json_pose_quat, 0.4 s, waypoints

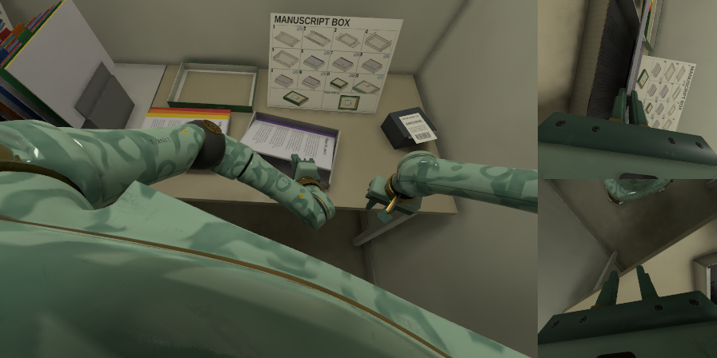R 409 -165 868, 0 -1 -100, 3 100 -1, 32. L 456 102 886, 77 49 -41, 44 6 90, 7. Base. Camera 89 25 1477, 41 18 -89, 41 -91 0
{"right": {"position": [0.409, -0.165, 0.868], "rotation": [0.002, 0.017, 1.000, -0.005], "gripper": 0.032}, "left": {"position": [0.456, 0.102, 0.886], "rotation": [0.217, 0.471, 0.694, 0.500], "gripper": 0.007}, "base": [0.000, 0.000, 0.000]}

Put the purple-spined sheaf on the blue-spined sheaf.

{"right": {"position": [0.410, -0.165, 0.868]}, "left": {"position": [0.448, 0.101, 0.863], "rotation": [0.176, 0.501, 0.710, 0.463], "gripper": 0.023}}
